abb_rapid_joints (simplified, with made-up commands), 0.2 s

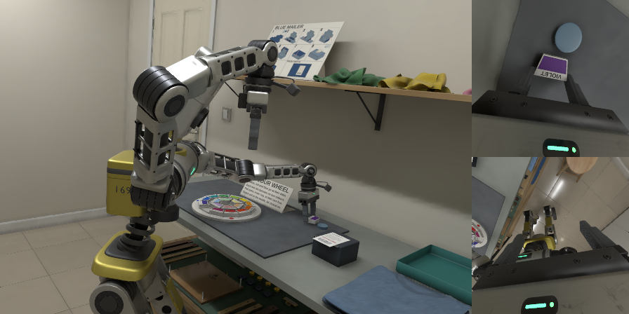R joints -8 144 54 96 -28 108 -132, 284 -189 450, 0 0 -100, 0 -100 0, 110. L joints 65 42 -38 38 -121 88 -48, 572 475 31, 15 -10 -98, -57 -82 0, 60. Torso joints 384. Base. Camera 272 -1117 598, -3 98 -20, 99 5 9
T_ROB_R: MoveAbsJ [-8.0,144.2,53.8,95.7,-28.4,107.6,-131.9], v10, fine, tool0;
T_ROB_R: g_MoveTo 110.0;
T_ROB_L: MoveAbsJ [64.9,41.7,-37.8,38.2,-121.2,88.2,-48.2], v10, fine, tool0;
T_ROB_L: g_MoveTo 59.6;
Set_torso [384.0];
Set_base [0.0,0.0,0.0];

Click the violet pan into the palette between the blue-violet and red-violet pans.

T_ROB_L: MoveAbsJ [64.1,43.9,-37.2,44.5,-120.7,90.9,-41.5], v150, fine, tool0;
T_ROB_L: g_MoveTo 49.8;
